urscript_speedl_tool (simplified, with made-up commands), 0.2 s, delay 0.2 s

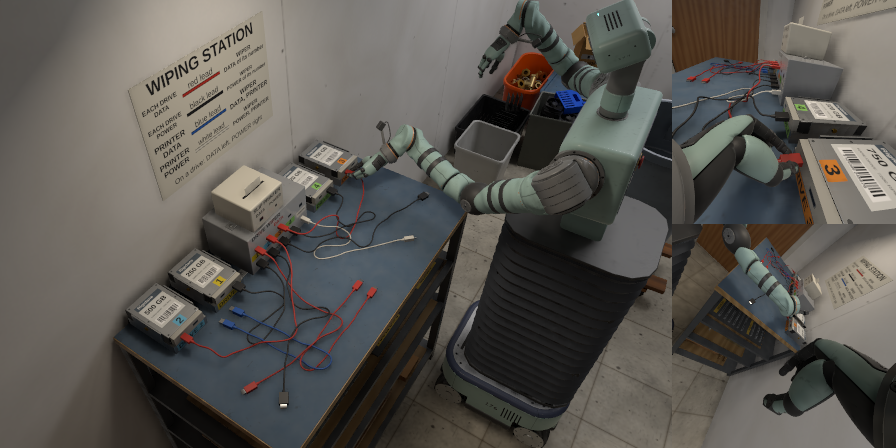R 477 899 1551, -10 98 15, -84 0 -54, 19, tips 12 17 104, 12 61 105, 6 36 62. L 44 1086 1287, -72 60 35, 36 -10 93, 3, tips 12 -29 103, 13 -51 104, 5 -38 53. Base. Camera 1132, 0 71 70, 100 0 0

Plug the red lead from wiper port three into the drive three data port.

right: speedl(in_tool([0.002, 0.000, -0.001, 0.00, 0.00, 0.00]), a=5)
right: rq_move(196)
right: set_thumb([0.000, 0.000, 0.000])
right: set_index([0.000, 0.000, 0.000])
right: set_middle([0.000, 0.000, 0.000])
left: speedl(in_tool([0.000, 0.001, 0.001, 0.02, -0.03, -0.15]), a=5)
left: rq_move(255)
left: set_thumb([-0.015, -0.001, -0.002])
left: set_index([0.000, 0.000, 0.000])
left: set_middle([0.000, 0.000, 0.000])
set_base([0.000, 0.000, 0.00])
